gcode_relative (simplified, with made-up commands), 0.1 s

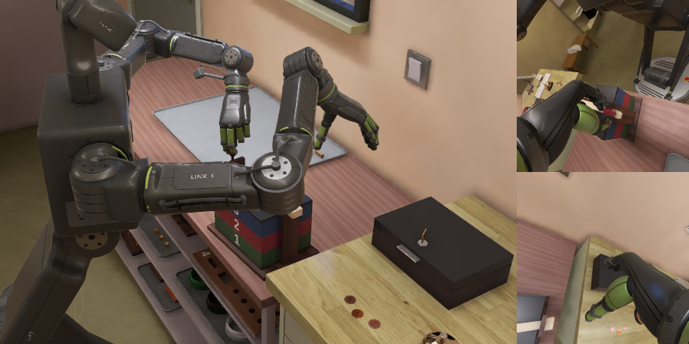R 560 -29 366, 0 0 -100, 100 0 0, 96, tips 15 -12 123, 21 106 124, 4 106 125, -13 107 122, -28 104 102. L 353 237 227, 10 -2 -99, 35 94 2, 18, tips 15 -30 124, 24 -63 125, 7 -64 125, -10 -41 63, -22 -39 57. Base. Camera 123 -1262 1108, 16 83 -54, 98 -19 0

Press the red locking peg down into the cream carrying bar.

T2 G91 G1 X-0.4 Y-0.1 Z11.5 A0.0 B0.0 C0.0 S17.9
T2 M100 (ring) 0.0 0.6 2.0
T2 M100 (little) 0.5 -0.5 0.9
